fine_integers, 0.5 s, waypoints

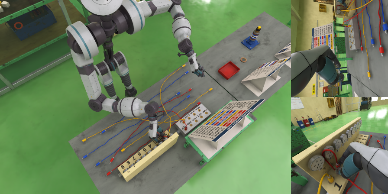R 718 -85 78, 55 26 -79, 34 -94 -6, 0, tips 22 44 153, 25 74 156, 9 56 79. L 540 471 224, 59 53 -60, -70 71 -7, 14, tips 21 -34 153, 23 -82 154, 9 -54 93. Base. Camera 1021 -468 1580, -38 30 -88, 62 78 0
71764,-8492,7795,-27837,-4627,-9235,30,2185,4393,15330,2458,7361,15569,875,5564,7859,53997,47053,22372,-8898,20582,3570,1373,2127,-3393,15295,2318,-8181,15440,889,-5431,9285,0,0,0

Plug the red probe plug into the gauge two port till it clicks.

71887,-8335,8395,-27834,-4664,-9206,723,2172,3888,15326,2382,7705,15481,878,5438,8762,54083,47047,22396,-9013,20620,3465,1402,2178,-3334,15299,2276,-8234,15452,888,-5433,9236,-55,-11,3
